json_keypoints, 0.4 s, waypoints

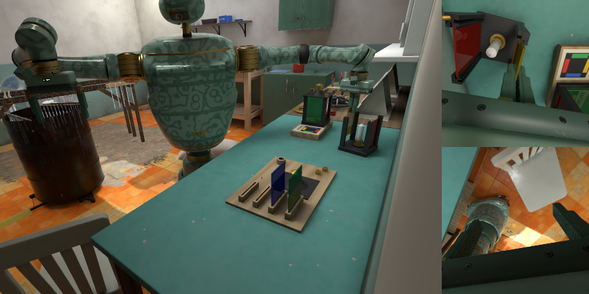R 403 -395 293, 0 0 -100, 0 -100 0, 110. L 266 640 169, 0 -1 -100, -86 -51 1, 2. Base. Camera 1161 -57 477, -90 14 -41, 17 98 -6
{"right": {"points": [403.4, -394.8, 413.4, 403.3, -329.8, 293.4, 403.3, -459.8, 293.3]}, "left": {"points": [265.9, 641.0, 288.8, 255.9, 634.7, 168.9, 275.2, 646.0, 168.8]}, "base": [0.0, 0.0, 0.000]}

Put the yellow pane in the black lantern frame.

{"right": {"points": [403.5, -395.1, 413.1, 403.4, -330.0, 293.1, 403.4, -460.0, 293.1]}, "left": {"points": [265.3, 640.6, 254.7, 256.5, 635.1, 134.8, 274.1, 645.4, 134.7]}, "base": [0.1, -0.2, 0.000]}
